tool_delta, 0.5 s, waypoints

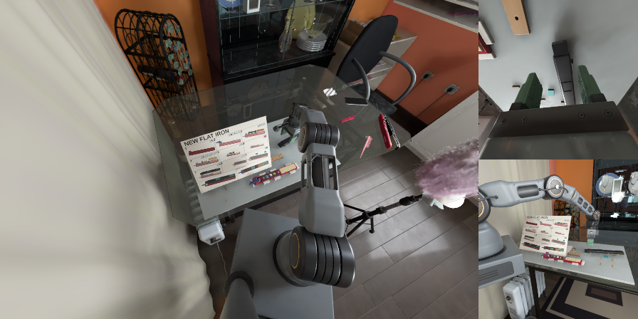R 282 731 614, -4 100 -2, -50 0 86, 60. Base. Head 12 58. Camera 828, 0 85 53, 100 0 0

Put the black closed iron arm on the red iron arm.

R495508515499495499500 B500500500
